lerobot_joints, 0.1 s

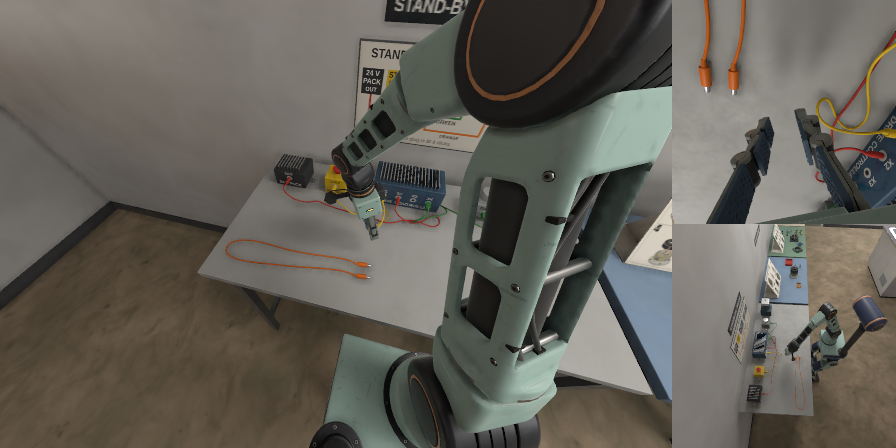R joints -24 21 10 119 -26 46 114, 409 152 101, 11 -24 -96, 88 48 -1, 31. Torso joints 394. Base. Camera -7 154 643, 59 16 -79, 25 -97 0
{"j1.pos": -23.7, "j2.pos": 20.5, "j3.pos": 9.8, "j4.pos": 119.2, "j5.pos": -26.5, "j6.pos": 45.8, "j7.pos": 113.9, "grip.pos": 22, "t1.pos": 394.3, "forward.pos": 0.0, "left.pos": 0.0, "turn_left.pos": 0.0}

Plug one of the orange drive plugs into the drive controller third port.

{"j1.pos": -27.1, "j2.pos": 21.3, "j3.pos": 10.5, "j4.pos": 121.3, "j5.pos": -26.4, "j6.pos": 48.4, "j7.pos": 131.0, "grip.pos": 22, "t1.pos": 393.0, "forward.pos": 0.2, "left.pos": 0.0, "turn_left.pos": 0.0}
